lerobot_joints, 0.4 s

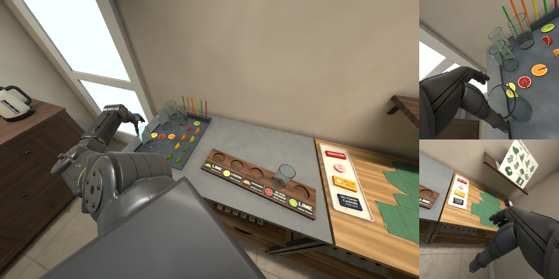R joints 34 121 -28 129 100 -48 28, 386 -389 1310, 0 0 -100, 100 0 0, 81, tips 13 -10 103, 18 89 104, 3 90 105, -11 90 102, -24 88 86. L joints -43 50 60 68 63 -50 -3, 178 779 1031, 0 0 -100, -62 -78 0, 81, tips 13 10 103, 20 -89 104, 5 -89 105, -9 -34 56, -18 -33 50. Torso joints 917. Base. Head 50 48. Camera 101 61 1586, 43 51 -74, 76 -64 0
{"right_j1.pos": 34.5, "right_j2.pos": 121.1, "right_j3.pos": -27.8, "right_j4.pos": 128.7, "right_j5.pos": 100.0, "right_j6.pos": -48.4, "right_j7.pos": 27.7, "right_grip.pos": 100, "right_thumb_x.pos": 12.5, "right_thumb_y.pos": -10.3, "right_thumb_z.pos": 103.3, "right_index_x.pos": 17.8, "right_index_y.pos": 89.0, "right_index_z.pos": 104.3, "right_middle_x.pos": 3.3, "right_middle_y.pos": 89.6, "right_middle_z.pos": 105.3, "right_ring_x.pos": -10.5, "right_ring_y.pos": 89.9, "right_ring_z.pos": 102.2, "right_little_x.pos": -23.7, "right_little_y.pos": 87.8, "right_little_z.pos": 85.8, "left_j1.pos": -43.5, "left_j2.pos": 49.8, "left_j3.pos": 60.0, "left_j4.pos": 67.7, "left_j5.pos": 62.8, "left_j6.pos": -50.1, "left_j7.pos": -3.1, "left_grip.pos": 100, "left_thumb_x.pos": 12.8, "left_thumb_y.pos": 10.2, "left_thumb_z.pos": 103.3, "left_index_x.pos": 20.4, "left_index_y.pos": -89.5, "left_index_z.pos": 104.2, "left_middle_x.pos": 5.2, "left_middle_y.pos": -89.5, "left_middle_z.pos": 105.3, "left_ring_x.pos": -8.6, "left_ring_y.pos": -33.5, "left_ring_z.pos": 55.7, "left_little_x.pos": -17.7, "left_little_y.pos": -32.7, "left_little_z.pos": 50.2, "t1.pos": 917.2, "forward.pos": 0.0, "left.pos": 0.0, "turn_left.pos": 0.0, "pan.pos": 49.9, "tilt.pos": 48.1}

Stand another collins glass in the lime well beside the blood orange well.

{"right_j1.pos": 34.4, "right_j2.pos": 121.0, "right_j3.pos": -27.7, "right_j4.pos": 128.7, "right_j5.pos": 100.0, "right_j6.pos": -48.4, "right_j7.pos": 27.7, "right_grip.pos": 100, "right_thumb_x.pos": 12.5, "right_thumb_y.pos": -10.3, "right_thumb_z.pos": 103.3, "right_index_x.pos": 17.8, "right_index_y.pos": 89.0, "right_index_z.pos": 104.3, "right_middle_x.pos": 3.3, "right_middle_y.pos": 89.6, "right_middle_z.pos": 105.3, "right_ring_x.pos": -10.6, "right_ring_y.pos": 89.9, "right_ring_z.pos": 102.2, "right_little_x.pos": -23.7, "right_little_y.pos": 87.8, "right_little_z.pos": 85.8, "left_j1.pos": -39.3, "left_j2.pos": 49.4, "left_j3.pos": 55.2, "left_j4.pos": 63.1, "left_j5.pos": 63.0, "left_j6.pos": -46.3, "left_j7.pos": -5.8, "left_grip.pos": 94, "left_thumb_x.pos": 12.8, "left_thumb_y.pos": 2.2, "left_thumb_z.pos": 104.4, "left_index_x.pos": 19.4, "left_index_y.pos": -81.5, "left_index_z.pos": 105.2, "left_middle_x.pos": 5.2, "left_middle_y.pos": -81.5, "left_middle_z.pos": 105.3, "left_ring_x.pos": -8.6, "left_ring_y.pos": -33.4, "left_ring_z.pos": 55.7, "left_little_x.pos": -18.2, "left_little_y.pos": -32.5, "left_little_z.pos": 50.3, "t1.pos": 917.2, "forward.pos": -0.1, "left.pos": 0.1, "turn_left.pos": 0.0, "pan.pos": 49.8, "tilt.pos": 48.1}
